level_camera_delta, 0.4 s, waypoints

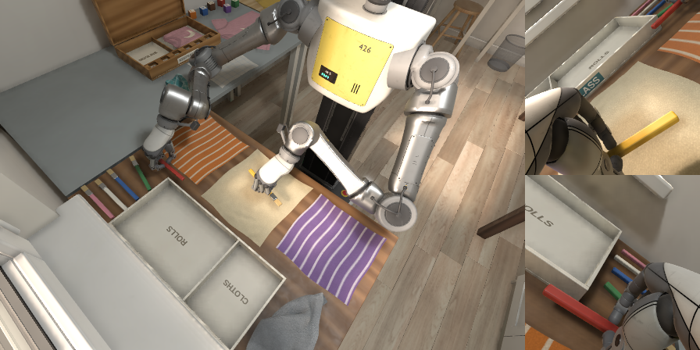R -287 738 527, 0 100 0, -66 0 -75, 1, tips 18 39 122, 19 64 123, 7 48 69, -11 45 62. L 55 744 451, -1 100 0, 78 0 63, 1, tips 18 -39 123, 19 -64 124, 7 -48 70, -11 -46 62. Base. Camera 774, 5 83 56, 100 -6 0

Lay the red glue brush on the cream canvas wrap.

R500500500500500500499t499505498i501495498m500500500r500500500 L490511517500478499499t501495498i501505498m500500500r500500500 B500500500
